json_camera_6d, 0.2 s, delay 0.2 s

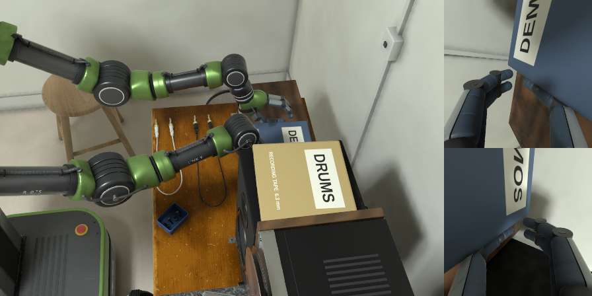R 205 70 1359, 86 29 42, 50 -63 -59, 17, tips 0 -17 145, 12 17 146, -12 17 146. L 191 -96 1487, 86 34 38, -51 62 59, 17, tips 0 18 145, 12 -17 147, -12 -17 147. Camera 1291, 0 -61 -79
{"right": {"position": [0.205, 0.070, 1.359], "rotation": [-0.098, -0.718, 0.690, 0.505, -0.633, -0.587], "gripper": 0.017, "thumb": [0.000, -0.017, 0.145], "index": [0.012, 0.017, 0.146], "middle": [-0.012, 0.017, 0.146]}, "left": {"position": [0.191, -0.096, 1.487], "rotation": [0.035, 0.705, -0.709, -0.509, 0.623, 0.594], "gripper": 0.017, "thumb": [0.000, 0.018, 0.145], "index": [0.012, -0.017, 0.147], "middle": [-0.012, -0.017, 0.147]}}

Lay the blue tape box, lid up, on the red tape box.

{"right": {"position": [0.204, 0.074, 1.348], "rotation": [-0.090, -0.722, 0.686, 0.503, -0.627, -0.595], "gripper": 0.056, "thumb": [0.000, -0.043, 0.145], "index": [0.012, 0.037, 0.146], "middle": [-0.012, 0.037, 0.146]}, "left": {"position": [0.190, -0.107, 1.487], "rotation": [0.041, 0.699, -0.714, -0.507, 0.631, 0.588], "gripper": 0.056, "thumb": [0.000, 0.043, 0.145], "index": [0.012, -0.037, 0.147], "middle": [-0.012, -0.037, 0.147]}}
